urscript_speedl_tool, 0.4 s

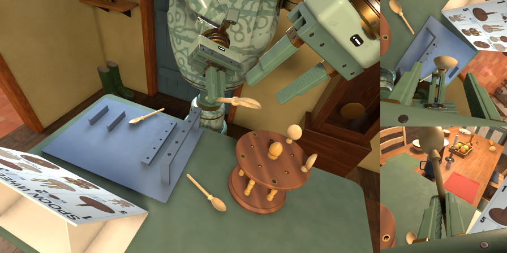R 68 247 346, 1 38 -92, -89 -43 -18, 8. L 129 166 267, -52 85 13, -86 -51 -11, 58. Camera 581, 4 69 72, 100 -6 0

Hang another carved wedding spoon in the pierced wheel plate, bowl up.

speedl(in_tool([0.001, -0.002, 0.001, 0.00, 0.00, 0.00]), a=5) # right
rq_move(255) # right
speedl(in_tool([0.001, 0.002, 0.022, 0.02, 0.00, -0.03]), a=5) # left
rq_move(120) # left
